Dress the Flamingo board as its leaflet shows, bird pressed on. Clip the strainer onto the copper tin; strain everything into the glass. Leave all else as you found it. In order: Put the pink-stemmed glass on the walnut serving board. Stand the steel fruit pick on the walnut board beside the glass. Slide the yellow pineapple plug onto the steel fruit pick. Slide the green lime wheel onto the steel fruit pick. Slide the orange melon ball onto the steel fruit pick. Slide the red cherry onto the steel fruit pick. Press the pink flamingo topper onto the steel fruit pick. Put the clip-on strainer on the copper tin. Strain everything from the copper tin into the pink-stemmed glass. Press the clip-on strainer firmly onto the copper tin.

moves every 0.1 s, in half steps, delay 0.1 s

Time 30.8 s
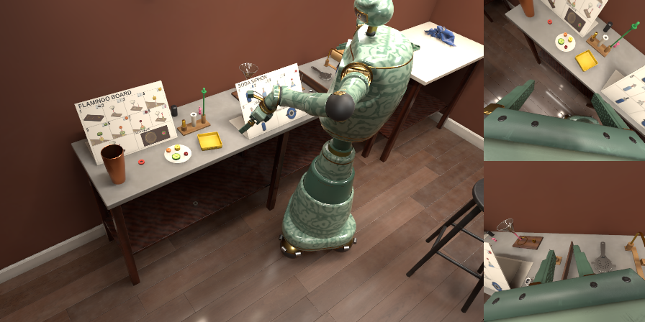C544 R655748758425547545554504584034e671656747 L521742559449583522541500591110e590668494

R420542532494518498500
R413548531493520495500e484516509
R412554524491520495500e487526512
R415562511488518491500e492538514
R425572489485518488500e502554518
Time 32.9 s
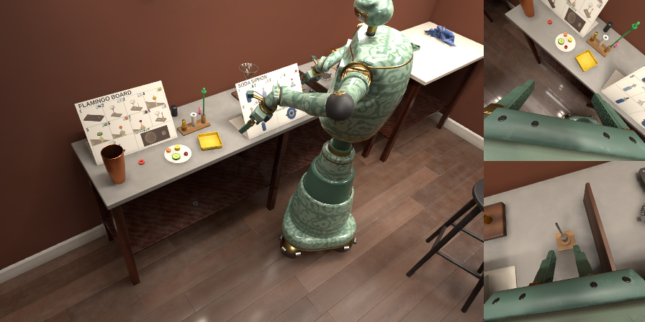C544 R616804749468584544581500559034e693719741 L521742558449583523541500591110e590668494

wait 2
R498504506
R494510511
R488520519
R484528526
R481526527
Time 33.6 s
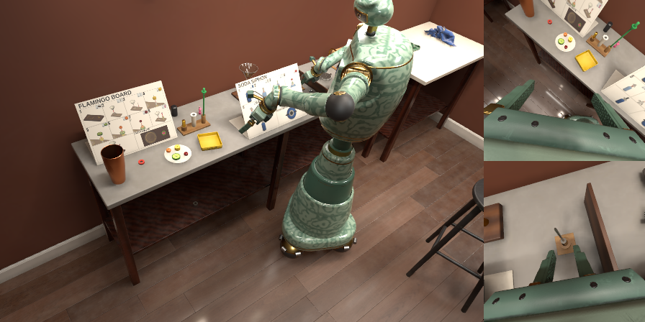C544 R615807752468584544581500559034e692721741 L521742558449583523541500591110e590668494

R482518525
R486512520
R491510514
R495504509
hold
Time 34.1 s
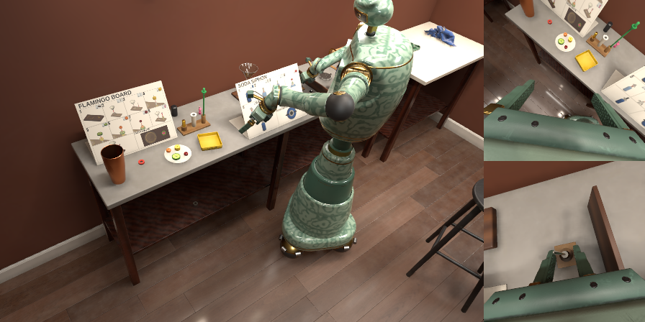C544 R611811758468584544581500559034e689726739 L521742559449583522541500591110e590668494

hold
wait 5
R502500501501500498466
hold
hold
hold
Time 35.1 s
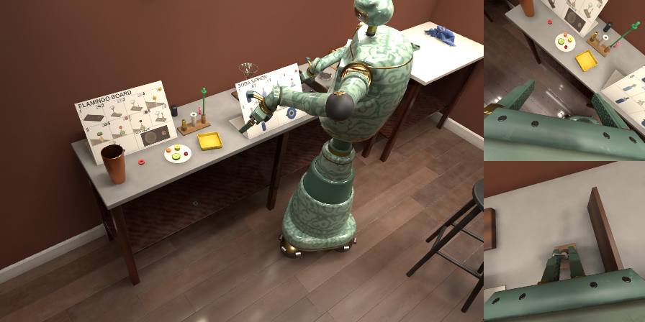C544 R611811758468584544581499559011e689726739 L521742559449583523541500591110e590668494

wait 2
R501488498
R499474497
R494456500500498500500
R482448497498494499500
R453470489498482499500
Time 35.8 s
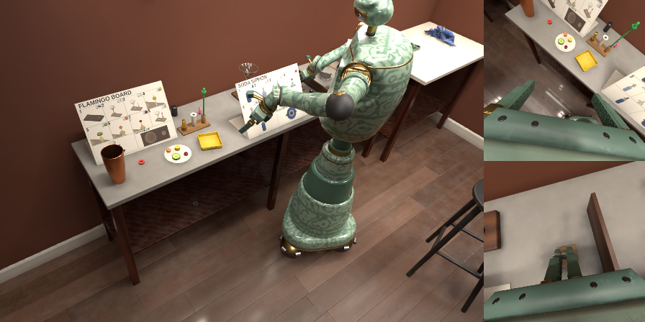C544 R610806758468584544581499559011e689722741 L521742559449583522541500591110e590668494

R425500482498470499500
R407508480500464500500
R401494480500462500500
R401480480500462500500
R401472480499462502500
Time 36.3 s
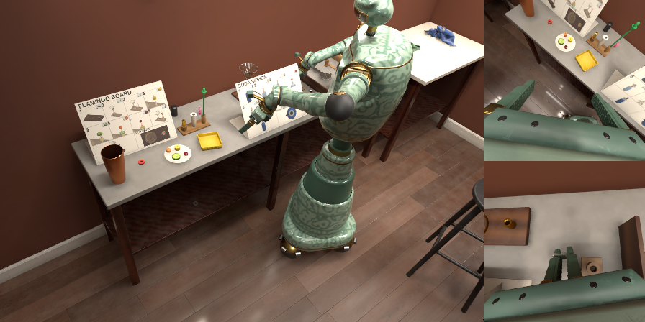C544 R592803754459585535564499577011e680727742 L521742559449583522541500591110e590668494

R400474477499462502500
R401482473499464502500
R407492469499466502500
R417498471499468502500
R442502478499476502500
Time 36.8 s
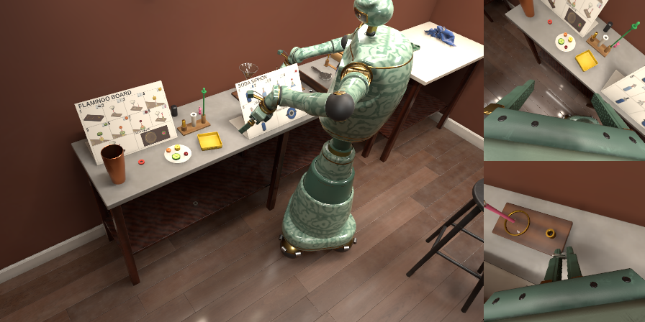C544 R567798748450584520536500593011e664732741 L521742559449583522541500591110e590668494

R467502485499486502500
R486500492
R494500498500498500500
hold
hold
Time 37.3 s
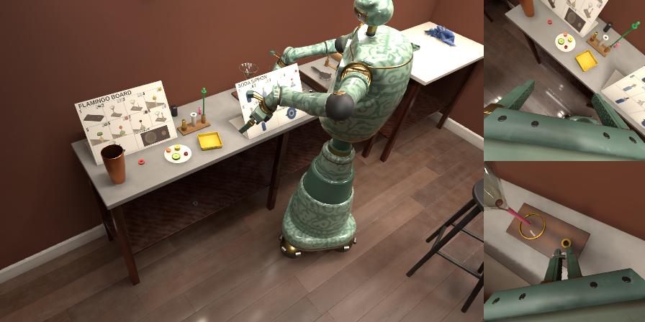C544 R558799745447584513524500597011e656734739 L521742559449583522541500591110e590668494

hold
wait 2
R490502503e492510493
R480506507
R468510511
R463514514
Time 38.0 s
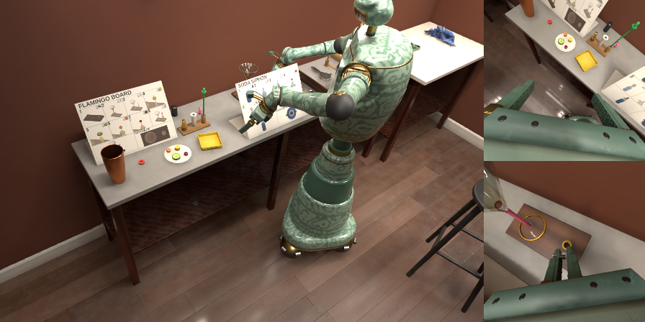C544 R556800745448584513524500597011e654735738 L521742558449583523541500591110e590668494

R473518509
R490520505502500501500
R499522502
R503524499
R502522501
